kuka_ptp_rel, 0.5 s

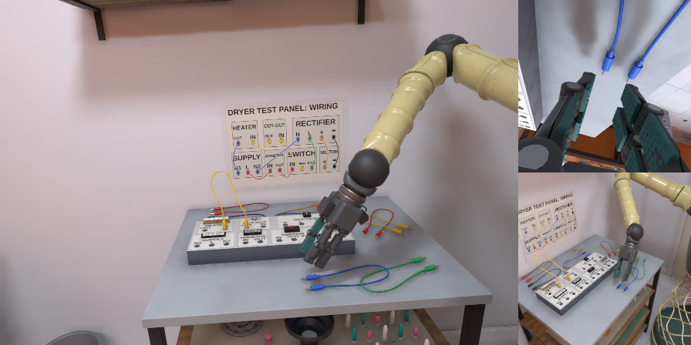R joints 117 36 55 135 59 41 63, 572 24 76, 34 43 -84, -78 63 0, 33. Torso joints 529. Camera 176 597 499, 66 -68 -30, -73 -68 -6

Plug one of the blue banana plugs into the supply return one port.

PTP_REL {A1 -3.09, A2 -0.17, A3 -0.57, A4 -0.83, A5 -4.12, A6 0.35, A7 1.64}
GRIP(24.3)
